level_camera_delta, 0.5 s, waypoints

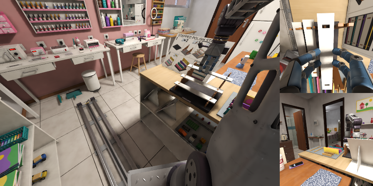R 392 263 512, 1 100 -1, 76 0 65, 29, tips 19 -22 145, 18 23 145, -18 23 145, -18 -22 145. Base. Camera 407, 0 66 75, 100 0 0

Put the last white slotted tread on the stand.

R502507501500500500485t500531485i500457475m500456474r500543475 B500500500
